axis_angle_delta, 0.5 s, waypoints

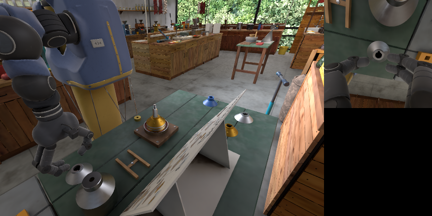R 541 -473 68, -1 -1 -100, 12 -99 1, 40, tips 0 -32 159, 15 31 160, -15 30 160. Base. Camera 977 -547 452, -53 67 -52, 80 60 -3

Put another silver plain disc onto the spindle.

position: 0.0 0.0 -4.2; rotation: 0.08 0.22 -0.97 0.9; gripper: 4.1; thumb: 0.0 -0.1 0.0; index: 0.0 0.0 0.0; middle: 0.0 0.0 0.0
base: 0.0 0.0 0.0
